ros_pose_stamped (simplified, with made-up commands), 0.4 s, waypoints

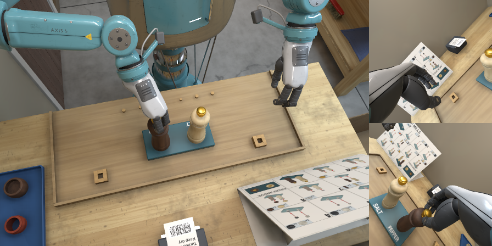R 444 -132 205, -1 0 -100, 97 25 -1, 16, tips 14 30 124, 24 62 125, 6 62 125. L 462 169 248, 0 0 -100, -99 11 0, 31, tips 15 -24 124, 24 -70 125, 7 -70 125. Base. Camera 735 -155 819, -39 13 -91, 24 97 4
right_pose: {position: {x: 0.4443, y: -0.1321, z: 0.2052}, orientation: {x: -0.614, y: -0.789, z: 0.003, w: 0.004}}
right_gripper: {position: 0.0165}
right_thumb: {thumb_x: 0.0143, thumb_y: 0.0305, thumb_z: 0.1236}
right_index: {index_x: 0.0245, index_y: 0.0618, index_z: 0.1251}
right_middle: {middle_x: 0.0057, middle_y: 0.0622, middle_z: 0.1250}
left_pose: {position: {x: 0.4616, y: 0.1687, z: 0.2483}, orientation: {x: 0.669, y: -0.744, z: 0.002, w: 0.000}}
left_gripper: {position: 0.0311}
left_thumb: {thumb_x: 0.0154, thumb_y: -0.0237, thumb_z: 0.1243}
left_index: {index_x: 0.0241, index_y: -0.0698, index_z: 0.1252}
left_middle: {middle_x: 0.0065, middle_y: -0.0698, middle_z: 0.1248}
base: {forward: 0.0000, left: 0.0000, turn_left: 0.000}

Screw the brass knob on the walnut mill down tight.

right_pose: {position: {x: 0.4449, y: -0.1314, z: 0.2052}, orientation: {x: -0.897, y: -0.442, z: 0.000, w: 0.001}}
right_gripper: {position: 0.0016}
right_thumb: {thumb_x: 0.0169, thumb_y: 0.0451, thumb_z: 0.1192}
right_index: {index_x: 0.0229, index_y: 0.0549, index_z: 0.1229}
right_middle: {middle_x: 0.0060, middle_y: 0.0554, middle_z: 0.1221}
left_pose: {position: {x: 0.4615, y: 0.1691, z: 0.2482}, orientation: {x: 0.669, y: -0.744, z: 0.002, w: 0.001}}
left_gripper: {position: 0.0314}
left_thumb: {thumb_x: 0.0160, thumb_y: -0.0235, thumb_z: 0.1245}
left_index: {index_x: 0.0242, index_y: -0.0697, index_z: 0.1252}
left_middle: {middle_x: 0.0065, middle_y: -0.0697, middle_z: 0.1248}
